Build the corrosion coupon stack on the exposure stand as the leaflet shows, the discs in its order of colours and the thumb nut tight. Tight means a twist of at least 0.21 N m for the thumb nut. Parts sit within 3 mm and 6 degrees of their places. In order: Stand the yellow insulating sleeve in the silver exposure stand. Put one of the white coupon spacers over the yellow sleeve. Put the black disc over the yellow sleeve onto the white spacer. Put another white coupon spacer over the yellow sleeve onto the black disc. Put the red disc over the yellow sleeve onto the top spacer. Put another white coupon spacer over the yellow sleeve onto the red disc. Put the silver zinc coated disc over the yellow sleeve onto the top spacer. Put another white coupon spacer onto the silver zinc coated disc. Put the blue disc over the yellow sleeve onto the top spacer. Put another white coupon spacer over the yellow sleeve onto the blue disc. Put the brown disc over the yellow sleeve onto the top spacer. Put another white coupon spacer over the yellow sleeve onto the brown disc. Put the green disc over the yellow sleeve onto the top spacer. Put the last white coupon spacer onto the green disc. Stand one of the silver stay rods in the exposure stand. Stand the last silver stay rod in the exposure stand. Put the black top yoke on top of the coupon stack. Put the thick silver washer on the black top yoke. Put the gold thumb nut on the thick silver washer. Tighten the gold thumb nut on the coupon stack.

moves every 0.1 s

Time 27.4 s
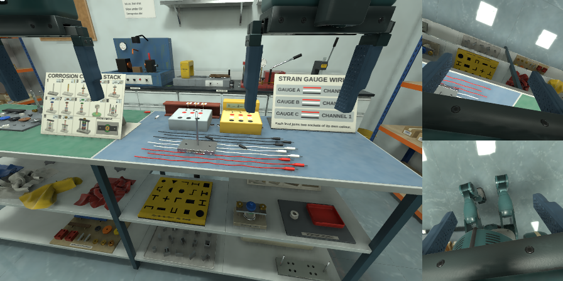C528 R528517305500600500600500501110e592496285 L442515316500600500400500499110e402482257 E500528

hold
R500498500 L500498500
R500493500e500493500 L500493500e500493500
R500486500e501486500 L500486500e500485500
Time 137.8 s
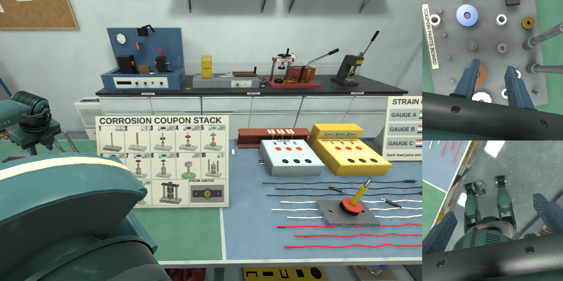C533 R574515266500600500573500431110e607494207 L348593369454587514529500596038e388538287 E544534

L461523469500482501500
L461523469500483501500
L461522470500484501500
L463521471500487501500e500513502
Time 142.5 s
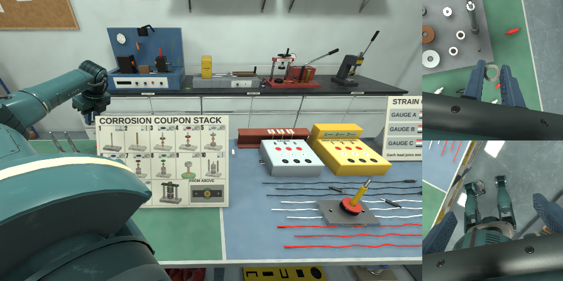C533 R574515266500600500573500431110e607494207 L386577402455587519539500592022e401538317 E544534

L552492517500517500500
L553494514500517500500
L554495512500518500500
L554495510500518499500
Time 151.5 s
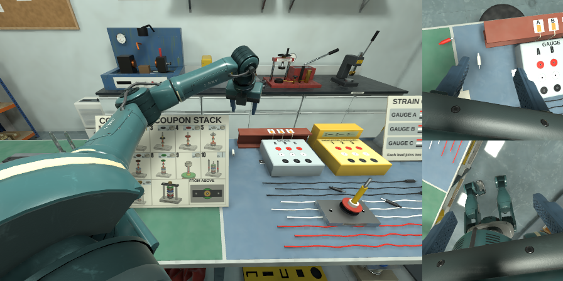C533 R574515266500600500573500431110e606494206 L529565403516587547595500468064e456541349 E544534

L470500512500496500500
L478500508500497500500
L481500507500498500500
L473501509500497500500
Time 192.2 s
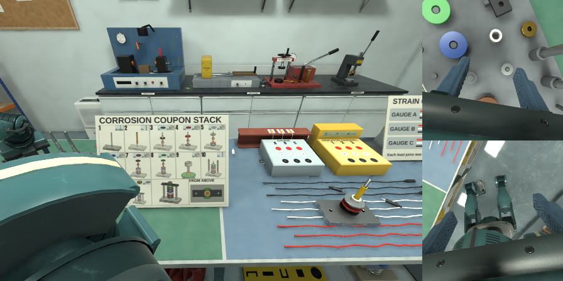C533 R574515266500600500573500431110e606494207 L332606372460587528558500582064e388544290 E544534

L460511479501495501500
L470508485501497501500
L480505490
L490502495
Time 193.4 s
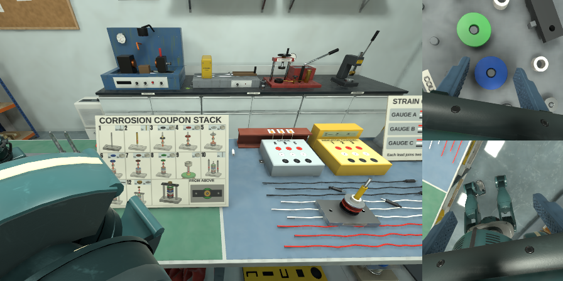C533 R574515266500600500573500431110e606494207 L317617363458587527553500585064e390551294 E544534

L500512501
L500506500
hold
hold
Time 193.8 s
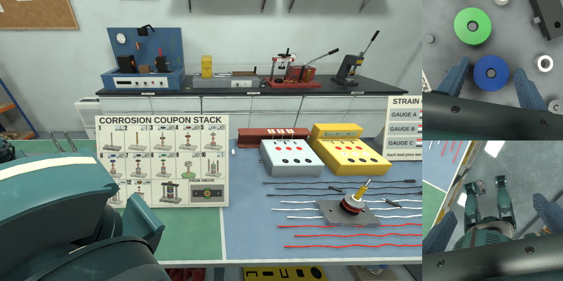C533 R574515266500600500573500431110e606494207 L317619364458586527553500585064e391553296 E544534

L500500500500500500476
hold
hold
hold
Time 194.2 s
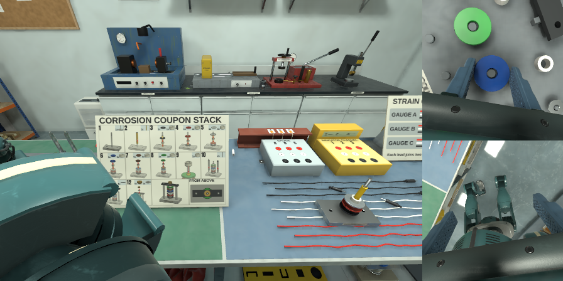C533 R574515266500600500573500431110e606494207 L317619364458586527553500585049e391553296 E544534

hold
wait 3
L500492500
L500481500
L501469500e495486493
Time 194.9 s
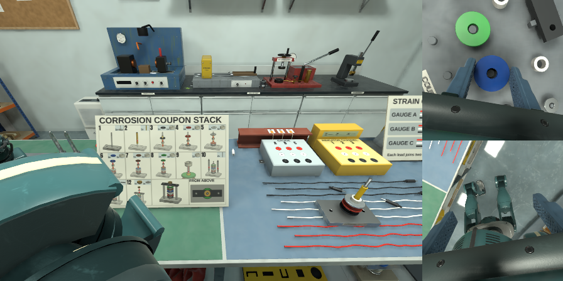C533 R574515266500600500573499431110e607494207 L317615364458587527553500585049e390551294 E544534

L504460503500501500500e495483492
L513460509499506500500
L523465517499510499500
L531470524499514499500
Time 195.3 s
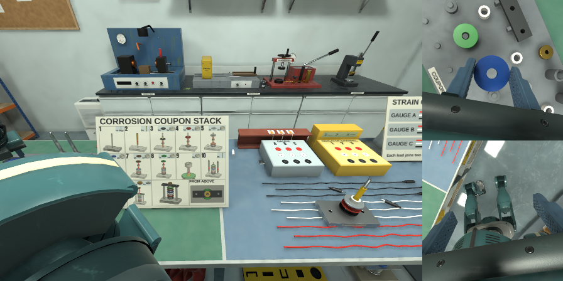C533 R574516266500600500573499431110e607494207 L323599368461587529560500580049e388543291 E544534

L536473527499516499500
L538473528499517498500
L539474529499518498500e503494506
L542476529500518499500e502497508
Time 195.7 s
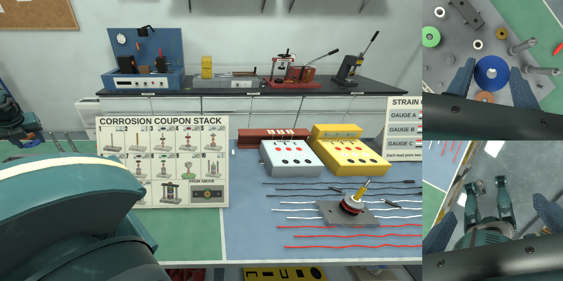C533 R574516266500600500573499431110e607494207 L339587380471588537579500562049e389539292 E544534

L543479528500518500500e502496510
L544482526500518500500e503496509
L547485526500518499500e504498511
L548489526501518500500e504500511
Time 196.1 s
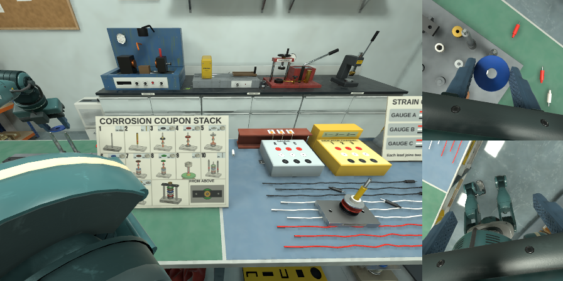C533 R574516266500600500573500431110e607494207 L359578392482588544593500538049e390537297 E544534

L549492525501518500500e505501511
Re499499499 L550496523501518500500e505503512
L551498522502518500500e505503514
L551499522502518499500e506502514
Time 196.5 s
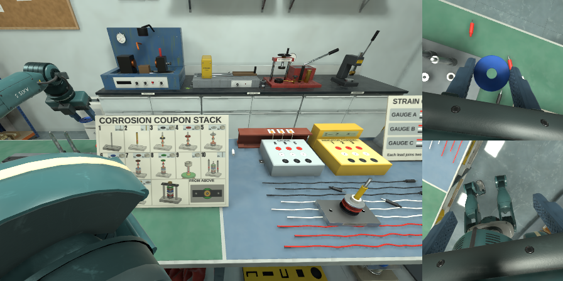C533 R574515266500600500573500431110e606493206 L381575403494587549599500511049e392537302 E544534

L552499521502518499500e507505515
L553498519502517500500
L553500517501515500500
L553499515501514499500
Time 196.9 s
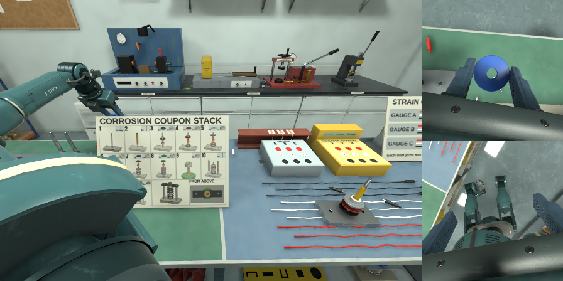C533 R574516266500600500573499431110e607494206 L405575412507586551599500485049e396539310 E544534

L553498512500513499500
L553498509499511500500
L553498507499509500500
L553498505499507501500
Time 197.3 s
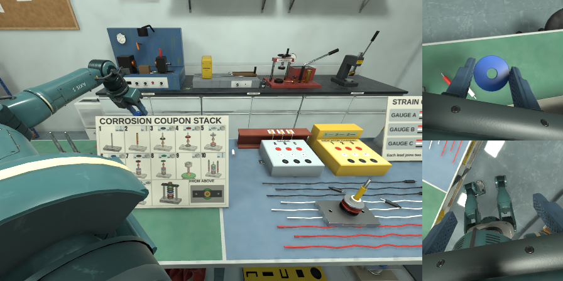C533 R574516266500600500573500431110e606494206 L429574416516586548595500468049e401539318 E544534

L553497503498506501500
L554497500497505501500
L553497498497503501500
L552497496497501501500
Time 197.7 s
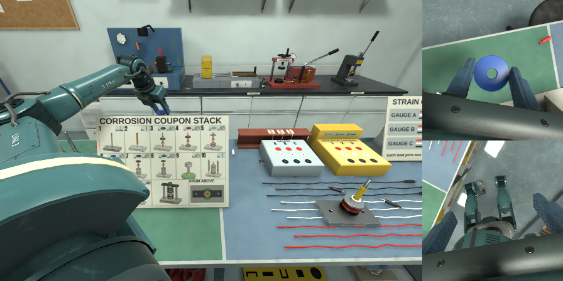C533 R574516266500600500573499431110e606494206 L453573417518588543592500461049e409540327 E544534

L552496495496500501500
L553496494496500502500
L553496493496500502500
Re500500499 L553497492496500502500e533497520
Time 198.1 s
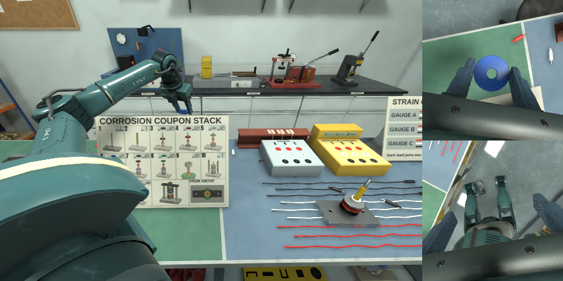C533 R574516266500600500573499431110e606494206 L476571414516591537592500461049e422541337 E544534

L552497493496499502500
L552496491497500501500
L552498489497501501500
L552497488497501501500
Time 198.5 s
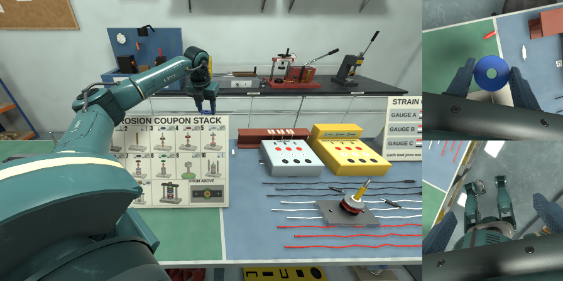C533 R574516266500600500573499431110e606493206 L499570410514594532592500461049e438540345 E544534

L551498486498501501500
L550499483499502501500
L550500480499503501500
L549500478499503500500
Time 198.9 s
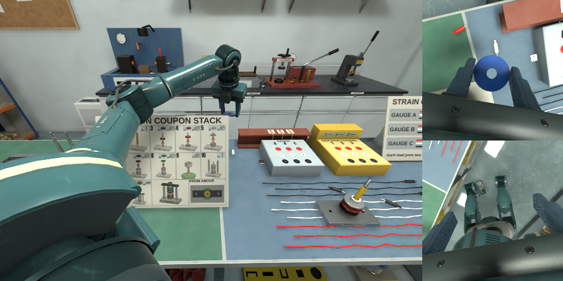C533 R574516266500600500573499431110e606493206 L522570403513595529591500458049e454539349 E544534

L548500477500503499500
L547501475501504499500
L546502472501505499500
L545502470501505499500
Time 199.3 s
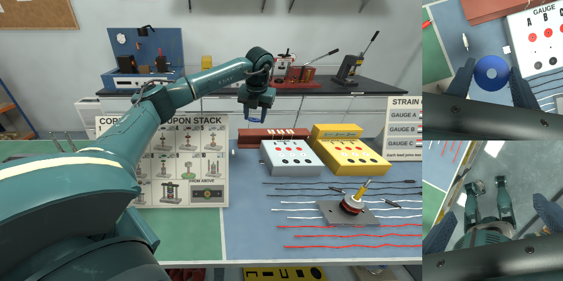C533 R574516266500600500573499431110e606493206 L543570392516594529588500453049e468539349 E544534

L543502469502506499500e527498497
L542503467503506499500e525499496
L541503465503506498500e524501495
L540504464503507497500e526500495
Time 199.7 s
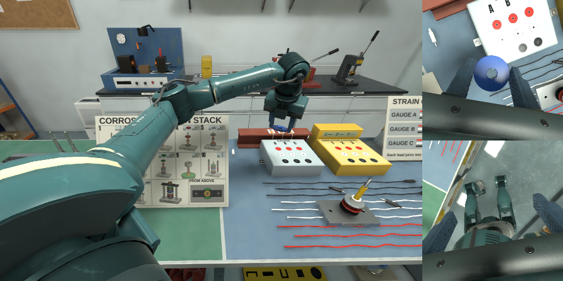C533 R574515266500600500573500431110e606493206 L562571377520593531584500445049e480538348 E544534

L539504463503508497500
L538504462503507497500
L538506463503507497500
L538504463503507497500
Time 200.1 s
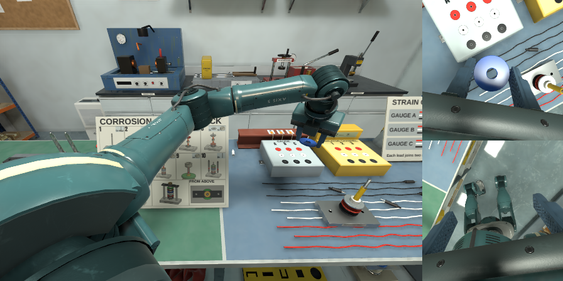C533 R574516266500600500573499431110e607494206 L580574361527590533577500436049e491540344 E544534

L538504462503507497500
L538504462503507497500
L538506463503507497500
L536510465502505497500
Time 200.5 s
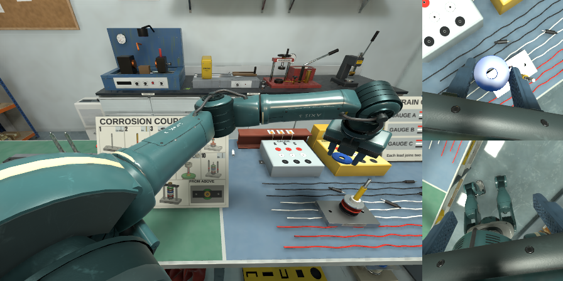C533 R574516266500600500573499431110e606494206 L597576344534588534570500428049e505541338 E544534

L532513468501503498500
L524512476501502499500
L515510485
L507505493
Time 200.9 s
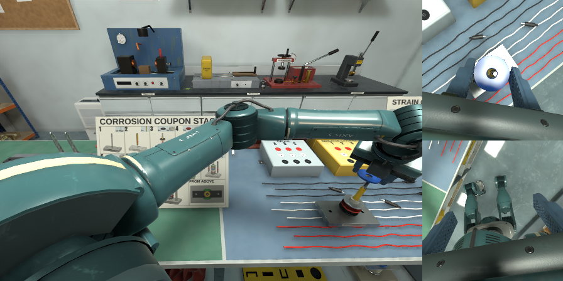C533 R574516266500600500573500431110e606494206 L608582334537587534568500426049e515543330 E544534

hold
hold
L499507500
L499514499
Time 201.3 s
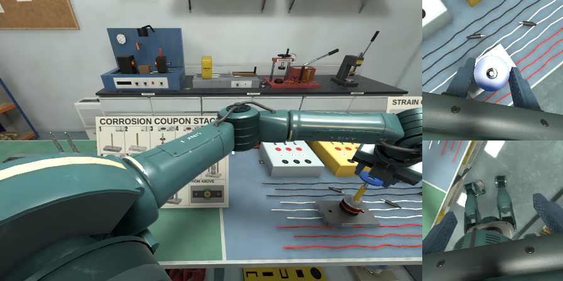C533 R574516266500600500573500431110e607494206 L609583333537587534568500426049e515544330 E544534

L500519499
L500520500
L500518500
L500516500
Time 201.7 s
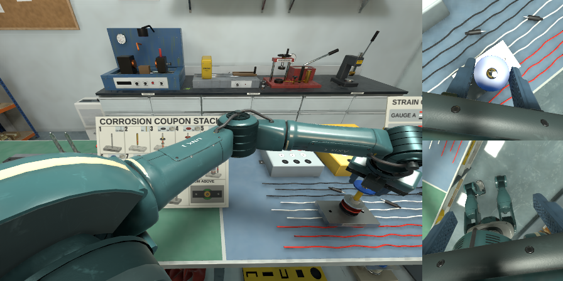C533 R574516266500600500573500431110e607494206 L608591333537587534568500426049e515548330 E544534

L500520500
L500524500
L500522500
L500516500500500500514
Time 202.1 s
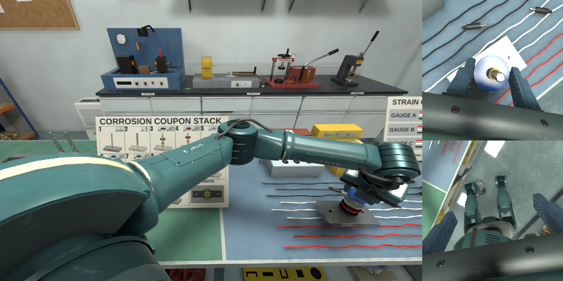C533 R574516266500600500573500431110e606494206 L609601333537587534568500426049e515553329 E544534

L499509499
hold
hold
hold
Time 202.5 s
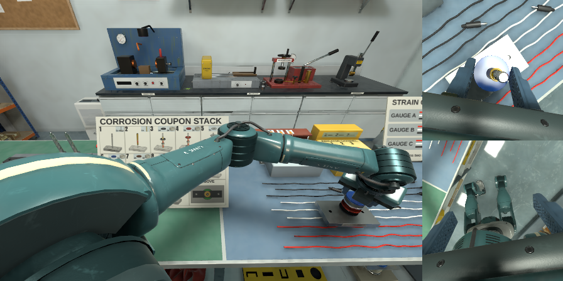C533 R574516266500600500573500431110e607494206 L609603333537586534568500426049e515554329 E544534

L500502500
hold
hold
hold
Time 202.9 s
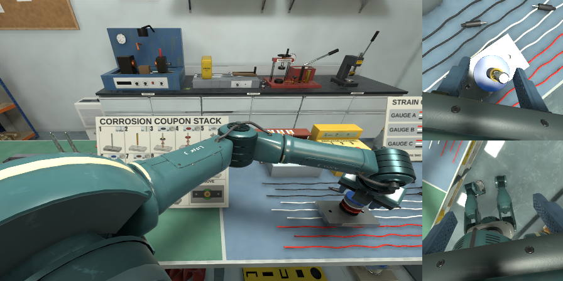C533 R574516266500600500573500431110e607494206 L609603333537587534568500426063e515554329 E544534

hold
L500491500
L500480500
L499467501
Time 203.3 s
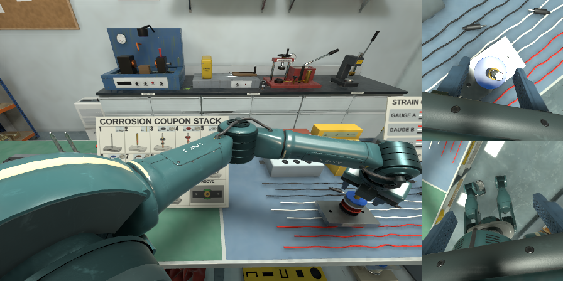C533 R574516266500600500573500431110e607494206 L608597333537587534568500426063e515552329 E544534

L497458502
L489455505500499500500
L478458510500497500500
L467463515500496500500
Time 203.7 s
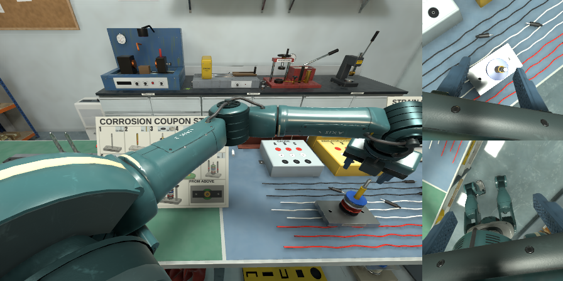C533 R574516266500600500573500431110e606494206 L601578336536586535570500428063e511543334 E544534

L461468517500495500500
L458471518500495501500
L458471519499495501500
L457472519499496501500
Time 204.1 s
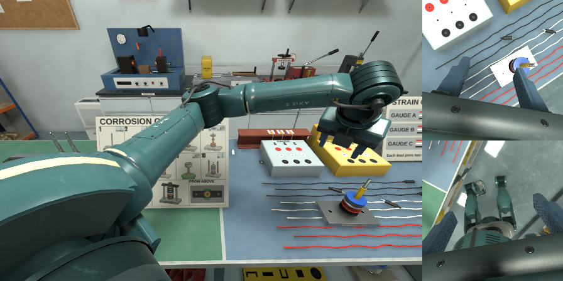C533 R574516266500600500573500431110e607494206 L583564344534587537574500433063e496537342 E544534

L456474518500497500500
L455476517
L454479517500501501475
L452481517500503501500
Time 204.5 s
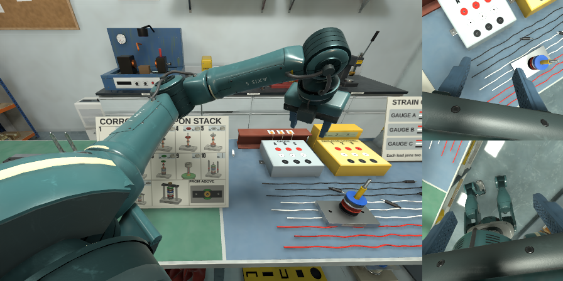C533 R574516266500600500573500431110e607494206 L563554351534586538574500433057e479534348 E544534

L451484516500505500500
L450488515500507500500
L450491515499509501500
L450494514499512501500
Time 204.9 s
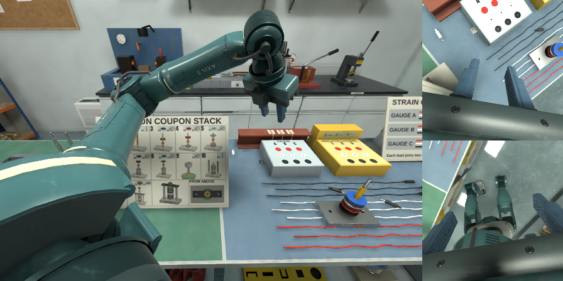C533 R574516266500600500573500431110e607494206 L540549357538586533566500425038e456535349 E544534

L449496513500513500500
L448497512500513500500
L449498512500513500500
L450498513500511500500
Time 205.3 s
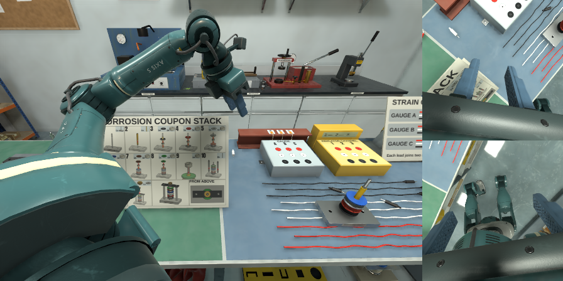C533 R574516266500600500573500431110e607494206 L518547363545586526550500413038e431538342 E544534

L449499513500508500500
L449499514500505500500
L449499515500503500500
L449499516499500500500
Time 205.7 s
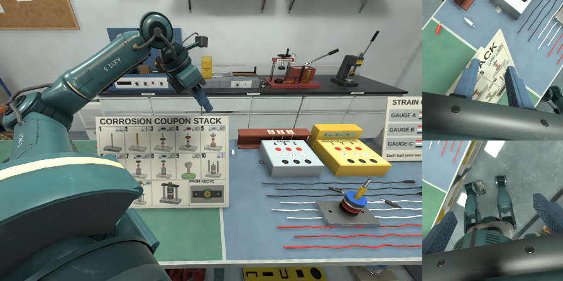C533 R574516266500600500573500431110e607494206 L495547369547585523544500410038e412539330 E544534

L448499517499498500500e473502475
L448499517500495500500e477503476
L449500518500492501500e481503478
L449500519500489501500e484502480
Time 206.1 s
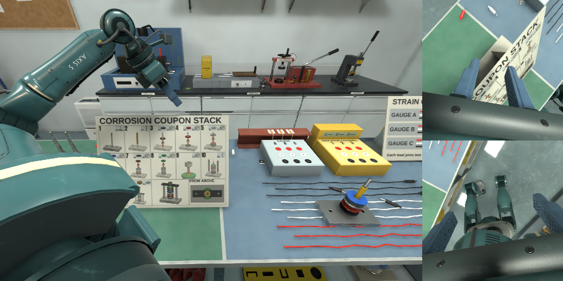C533 R574515266500600500573500431110e606493206 L472546377544586527552500414038e402539319 E544534

L448501519500487501500e486502481
L448501519500485501500
L448501520500483501500
L448501520499482501500
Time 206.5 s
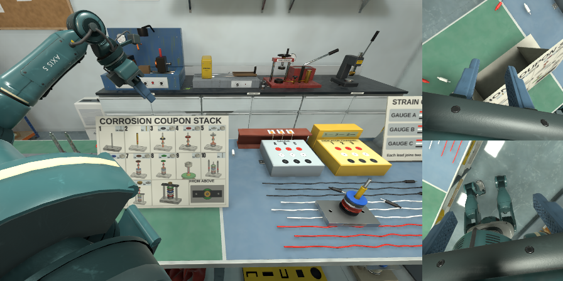C533 R574516266500600500573500431110e606494206 L448547385536586536571500429038e397540311 E544534

L448502520500482501500
L448505518500483501500e494502489
L447507515500484501500e495503491
L447511512500484500500
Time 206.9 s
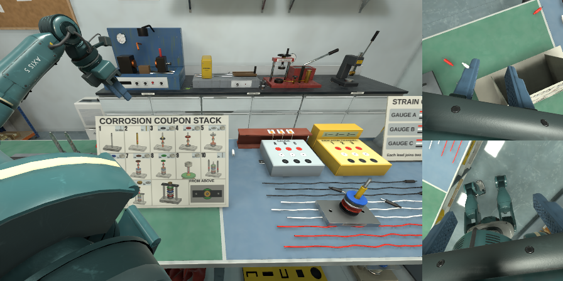C533 R574516266500600500573500431110e606494206 L424549392526586543586500449038e394540307 E544534

L448516509500485500500
L449520506500487501500
L452522503500488501500
L457523500500490500500
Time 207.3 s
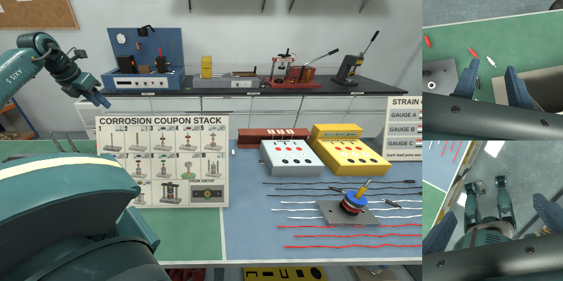C533 R574516266500600500573500431110e606494206 L402559394517587547595500467038e391540300 E544534

L464522498500492500500e495506488
L475517498500495501500e496506491
L483512498500497501500e499504494
L482513497500497500500
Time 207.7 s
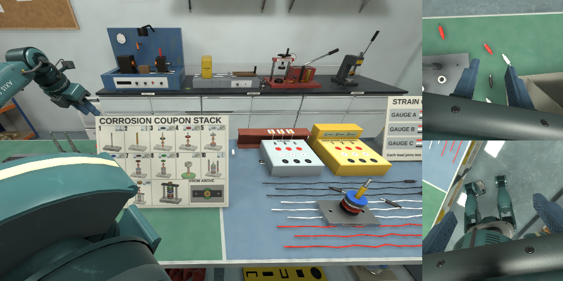C533 R574515266500600500573500431110e606493206 L391566393513587548597500474038e390542296 E544534

L477519496500496500500
L470527496500495500500
L464534495500494500500
L463538494501495500500
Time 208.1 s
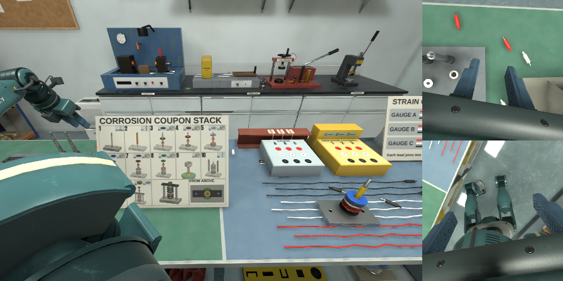C533 R574515266500600500573500431110e606493206 L377579391509587549598500482038e389544293 E544534

L465540494501495500500e499513496
L467542495500496500500e501515501
L470543496500497500500e503517503
L473543496
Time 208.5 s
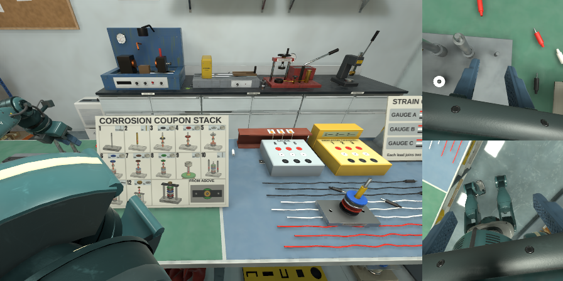C533 R574515266500600500573500431110e606494206 L363598389507586550599499487038e389550292 E544534

L477540496500499501500
L483531497
L489521498
L495510499
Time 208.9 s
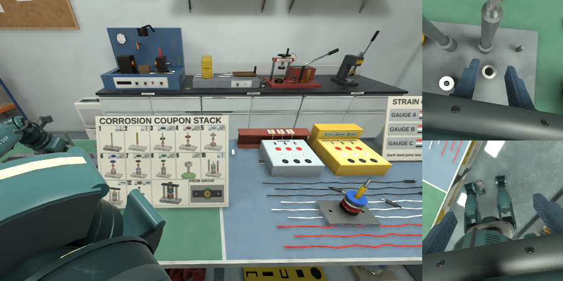C533 R574516266500600500573500431110e606493206 L356611388506587550599500488038e391555296 E544534

hold
hold
hold
L499509500
L499518501
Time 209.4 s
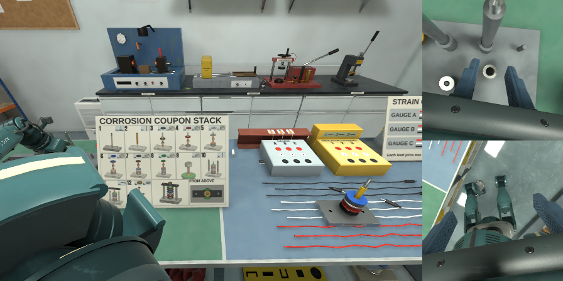C533 R574516266500600500573500431110e606493206 L356612388506587550599500488038e391556296 E544534

L500520501
L501518500
L500511499
hold
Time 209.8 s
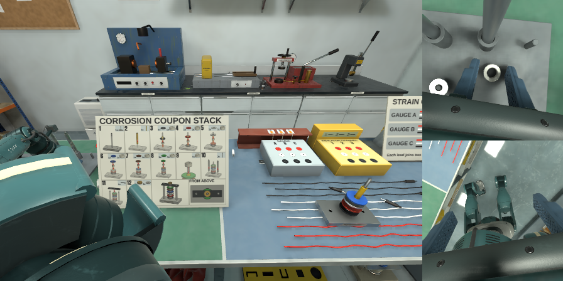C533 R574516266500600500573500431110e606493206 L357620388506587550599500488038e392559298 E544534

hold
L500500500500500500476
hold
hold
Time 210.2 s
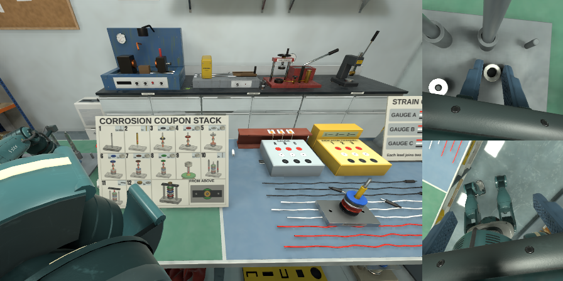C533 R574516266500600500573500431110e606493206 L356620388506587550599500488024e393559298 E544534

hold
hold
hold
L500491500
L500481500
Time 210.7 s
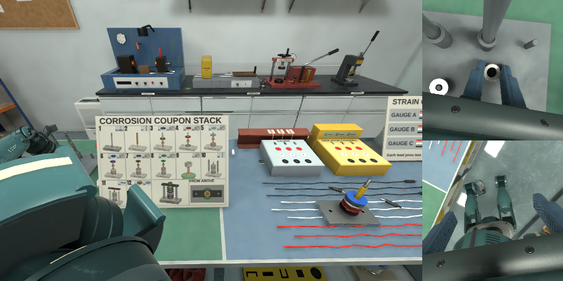C533 R574516266500600500573499431110e606493206 L356618388506586550599500488023e392558297 E544534

L503470501499502500500e497490497
L508461503499504500500
L518457506498508500500
L527458509496511500500
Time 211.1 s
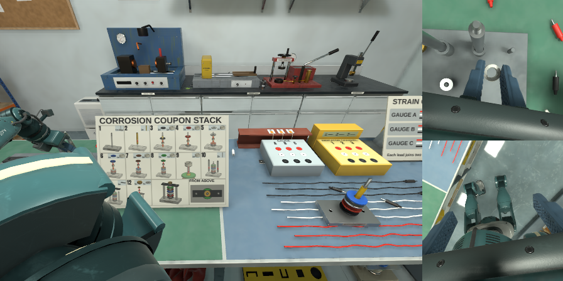C533 R574515266500600500573499431110e606493206 L360602389509587548598500481023e391552297 E544534

L534463514496510501500
L539470517496506501500
L543478519495501501500e506490516
L545485521495497501500e508493519
